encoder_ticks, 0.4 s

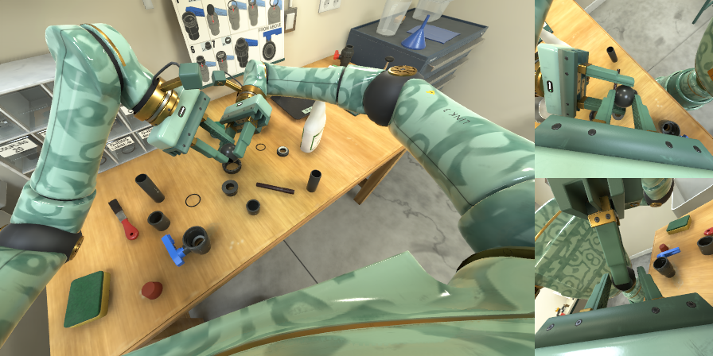R joints 88 20 -95 63 -62 123 -112, 415 -31 238, -81 54 -23, 57 62 -54, 46. L joints 61 12 -39 107 124 -128 -5, 415 -20 251, -10 -59 -80, -82 51 -27, 30. Torso joints 356. Base. Head -17 54. Camera 129 -22 532, 56 -17 -81, -30 -96 0
3048,2271,969,2763,1343,3450,773,46,2740,2181,1609,3266,3464,587,1992,30,356,0,0,2048,1852,2667

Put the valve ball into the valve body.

3055,2262,959,2724,1324,3496,734,56,2749,2189,1609,3267,3476,588,1995,25,356,0,0,2048,1852,2667
